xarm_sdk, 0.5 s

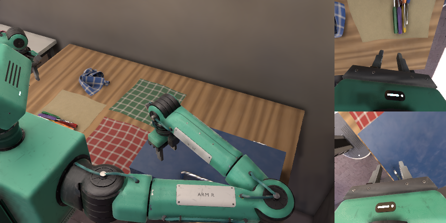R 369 -279 201, 8 -1 -100, 93 -36 8, 51. L 503 436 164, 0 0 -100, -96 27 0, 40. Base. Camera -251 -568 1041, 65 30 -69, 43 -90 1
right.set_servo_cartesian([369.5, -278.9, 201.0, 175.7, -1.2, 69.1])
right.set_gripper_position(391)
left.set_servo_cartesian([502.7, 436.1, 163.6, 179.9, -0.2, -105.6])
left.set_gripper_position(307)
base.move(0.0, 0.0, 0.0)

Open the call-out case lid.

right.set_servo_cartesian([354.9, -378.0, 197.6, 172.2, -0.1, 86.3])
left.set_servo_cartesian([502.6, 435.7, 163.9, 179.9, -0.2, -105.6])
